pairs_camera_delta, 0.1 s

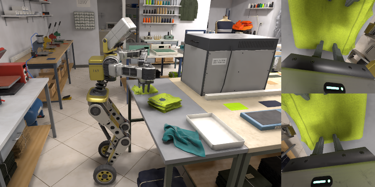R 43 -20 1576, -3 90 44, 96 -9 27, 30. L 9 -63 1677, 0 95 31, -96 9 -27, 31. Base. Camera 1457, 2 -93 -38

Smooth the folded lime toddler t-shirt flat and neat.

R: position x=-8 y=+1 z=+2 rotation rx=+0.3 ry=+0.6 rz=+0.7 grip=+1 | L: position x=-8 y=+0 z=+3 rotation rx=+0.3 ry=+0.7 rz=+0.8 | base forward=+0 left=+0 turn_left=+0.0
